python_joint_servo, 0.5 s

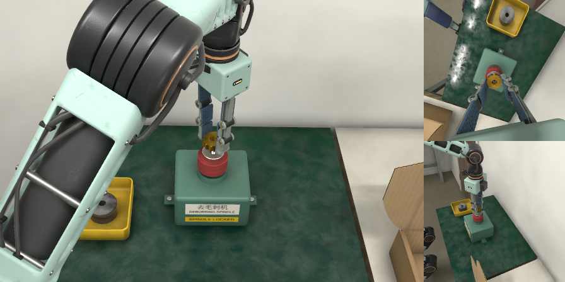R joints 53 32 40 92 -23 63 -142, 501 -219 184, 1 0 -100, 72 69 0, 35. Torso joints 287. Camera -219 -247 879, 71 3 -70, 8 -100 4
arm.servo_j([0.934, 0.567, 0.695, 1.610, -0.395, 1.101, -2.470])
arm.gripper.move(0.035)
torso.move(0.287)

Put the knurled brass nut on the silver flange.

arm.servo_j([0.929, 0.577, 0.686, 1.618, -0.401, 1.084, -2.457])
arm.gripper.move(0.021)
